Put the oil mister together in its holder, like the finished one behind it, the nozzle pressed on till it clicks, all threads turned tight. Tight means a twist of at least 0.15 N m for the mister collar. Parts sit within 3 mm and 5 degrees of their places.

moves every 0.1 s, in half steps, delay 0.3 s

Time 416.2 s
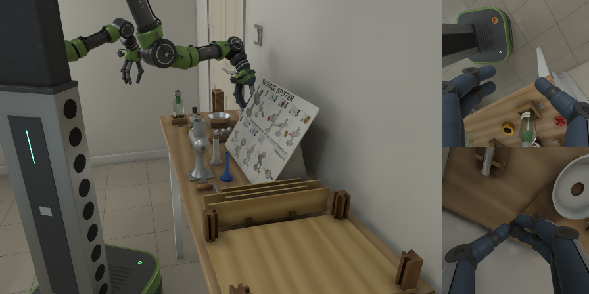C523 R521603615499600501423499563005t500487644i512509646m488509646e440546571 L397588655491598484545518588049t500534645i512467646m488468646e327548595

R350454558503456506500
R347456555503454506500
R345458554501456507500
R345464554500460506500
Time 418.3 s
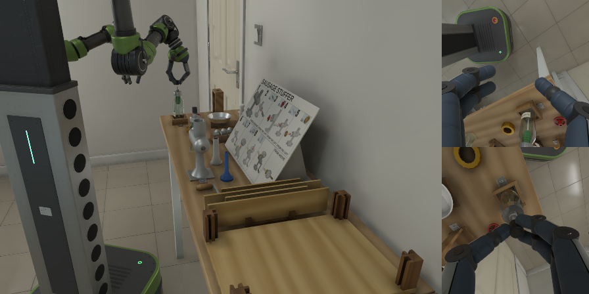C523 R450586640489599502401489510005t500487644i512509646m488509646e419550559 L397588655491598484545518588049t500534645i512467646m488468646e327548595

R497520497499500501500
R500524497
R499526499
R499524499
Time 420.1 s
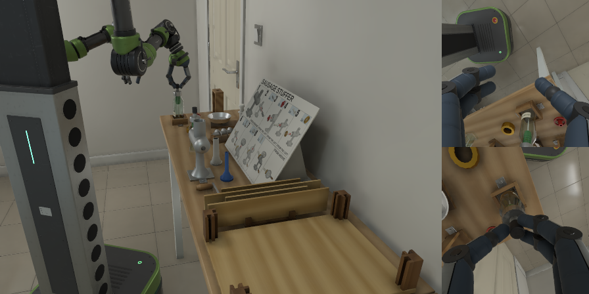C523 R450590640488599501401488510011t500484644i512512646m488512646e419550559 L396588655491598484545518588049t500534645i512467646m488468646e328548595

R499486499t500492500i500510500m500510500
R499478499
R499470496
R502452487t500499500
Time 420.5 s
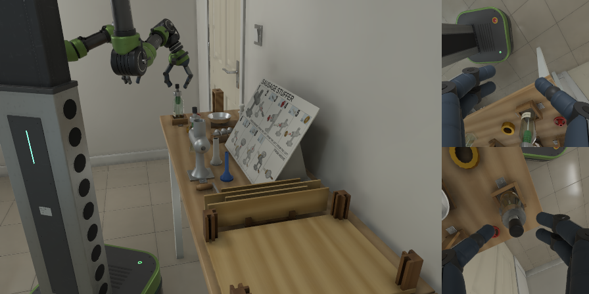C523 R450589640489599502401488510058t500462645i512537646m488537646e419550558 L396588655491598484545518588049t500534645i512467646m488468646e327548595

R506438472
R512432446
R518438421
R522448403
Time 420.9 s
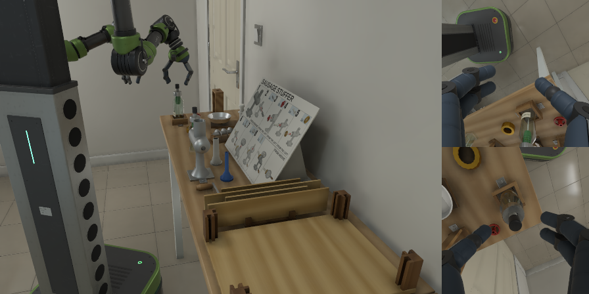C523 R450585639489599502401489510062t500461645i512539646m488539646e419550559 L397588655491598484545518588049t500534645i512467646m488468646e327548595

R524460398
R521470410
R515480429
R509488458
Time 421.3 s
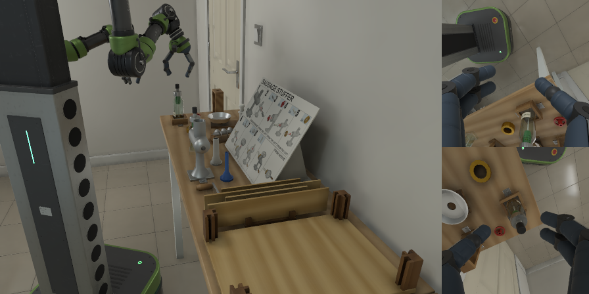C523 R453574628489599502401488510063t500460645i512539646m488539646e418550553 L396588655491598484545518588049t500534645i512467646m488468646e327548595

R503496480
hold
hold
hold
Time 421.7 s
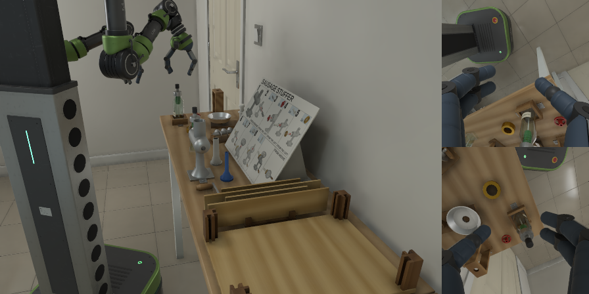C523 R456570615488599502401488510063t500460645i512539646m488539646e414550544 L397588655491598484545518588049t500534645i512467646m488468646e327548595

hold
hold
hold
R500500497
hold
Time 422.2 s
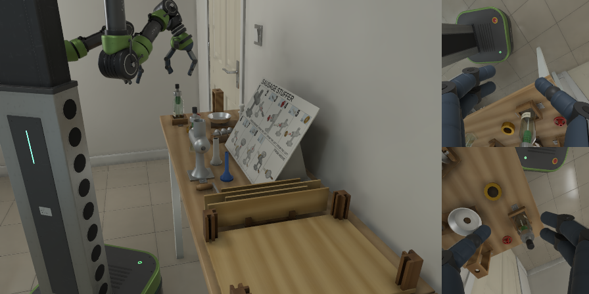C523 R456570615489599502401489510063t500460645i512539646m488539646e414549544 L397588655491598484545518588049t500534645i512467646m488468646e327548595

hold
hold
hold
hold
hold
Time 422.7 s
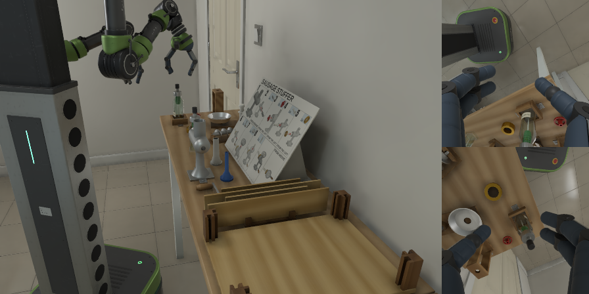C523 R456570614489599501401489510063t500460645i512539646m488539646e414549544 L397588655491598484545518588049t500534645i512467646m488468646e327548595

hold
hold
hold
hold
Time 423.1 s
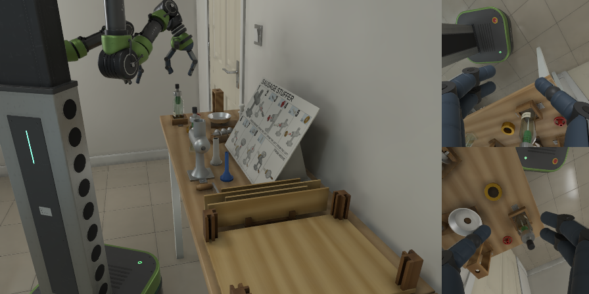C523 R456570614489599502401489510063t500460645i512539646m488539646e414549544 L397588655491598484545518588049t500534645i512467646m488468646e327548595

hold
hold
hold
hold
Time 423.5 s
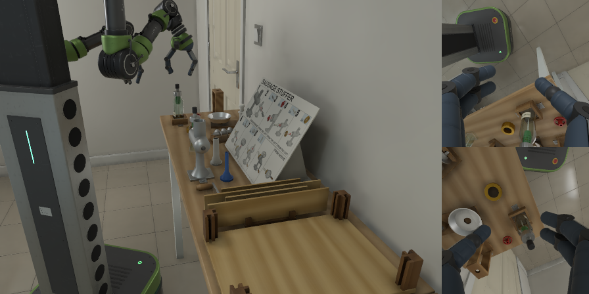C523 R456570614489599502401489510063t500460645i512539646m488539646e414549544 L397588655491598484545518588049t500534645i512467646m488468646e327548595

done
